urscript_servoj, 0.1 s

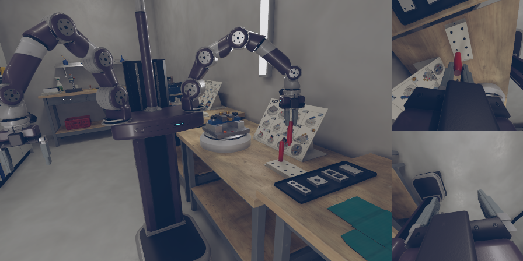R joints 54 14 24 104 0 38 -54, 269 -479 255, 0 0 -100, 0 -100 0, 94. L joints 50 29 24 79 0 47 -78, 350 538 242, 1 1 -100, -47 -89 -2, 21. Torso joints 729. Base. Camera 1073 -214 537, -89 35 -30, 39 92 -6
servoj([0.9483, 0.2479, 0.4124, 1.8186, -0.0006, 0.6637, -0.9477]) # right
rq_move(0) # right
servoj([0.8796, 0.4987, 0.4262, 1.3714, 0.0044, 0.8264, -1.3666]) # left
rq_move(198) # left
set_torso([0.729])
set_base([0.000, 0.000, 0.0000])

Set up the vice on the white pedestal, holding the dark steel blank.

servoj([0.9570, 0.3498, 0.4661, 1.5163, 0.0011, 0.7994, -1.3132]) # left
rq_move(255) # left
set_base([0.000, 0.000, -0.0001])
